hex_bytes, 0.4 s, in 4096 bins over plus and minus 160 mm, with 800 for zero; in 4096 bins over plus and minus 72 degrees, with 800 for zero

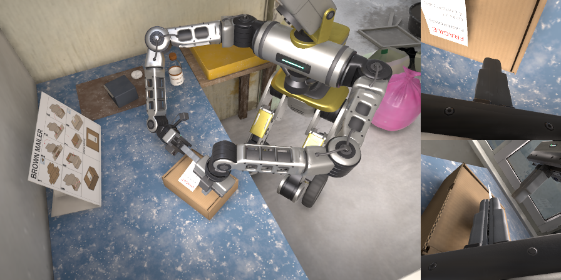R -92 882 598, 69 5 -72, -26 -91 -31, 0. L -57 861 470, -28 96 7, 72 25 -65, 0. Base. Camera 975, -4 79 61, 100 5 0

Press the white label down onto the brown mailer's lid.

7F87AA808800800800FFF800800800800800800FEE800800800
